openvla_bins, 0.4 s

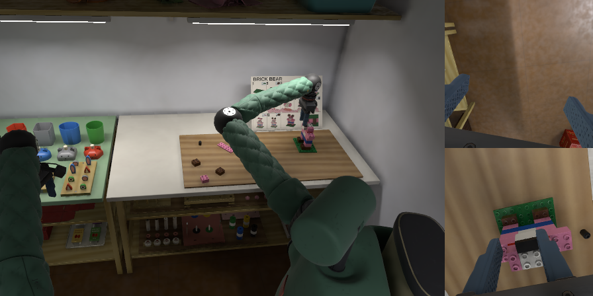R 408 -137 1784, -6 81 58, -10 -58 81, 40. L -515 167 997, -6 81 58, -18 56 -81, 110. Base. Camera 1071, 6 -81 -58

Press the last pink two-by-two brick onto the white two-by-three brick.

66 149 94 129 121 122 116 127 129 128 128 128 128 255 128 128 128
